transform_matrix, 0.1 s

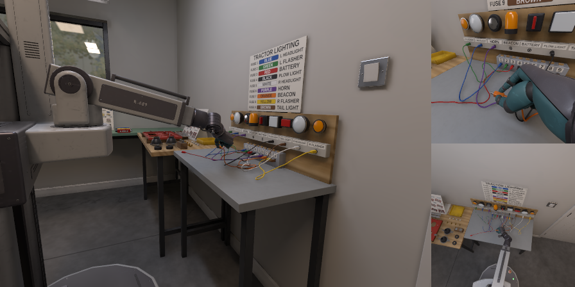R 656 27 874, 11 64 -76, 99 -7 8, 0, tips 17 40 121, 18 61 122, 7 32 70, -8 28 64, -17 30 56. Base. Camera 20 -864 1074, 56 81 -17, 83 -56 2
matrix: 0.003 0.994 0.108 0.656 0.766 -0.072 0.639 0.027 0.643 0.081 -0.761 0.874; gripper: 0.000; thumb: 0.017 0.040 0.121; index: 0.018 0.061 0.122; middle: 0.007 0.032 0.070; ring: -0.008 0.028 0.064; little: -0.017 0.030 0.056
base: 0.000 0.000 0.000

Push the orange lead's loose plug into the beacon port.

matrix: 0.142 0.967 0.211 0.673 0.753 -0.244 0.611 0.023 0.642 0.073 -0.763 0.881; thumb: 0.019 0.063 0.111; index: 0.020 0.038 0.114; ring: -0.008 0.029 0.062; little: -0.016 0.030 0.057
